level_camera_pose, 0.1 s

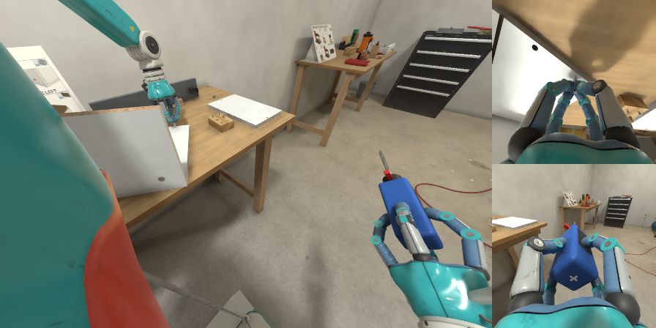R 252 232 133, 30 -3 95, 69 70 -20, 34, tips 0 -23 122, 24 0 122, 0 25 122, -24 0 122. L -266 276 547, 13 99 -11, -17 13 98, 1, tips 0 8 122, 6 0 122, 0 -7 123, -9 0 123. Base. Head 45 42. Camera 324, 0 67 74, 100 0 0
R563558283530497595569570480034t500500500i500500500m500500500r500500500 L433569387513599489483513598001t500500500i500500500m500500500r500500500 B500500500 E500500

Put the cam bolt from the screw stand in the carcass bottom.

R563558283530497595569570481020t500535473i453505455m499450450r548504450 L434569387503599488515512598000t500492496i490503495m499507496r513503493
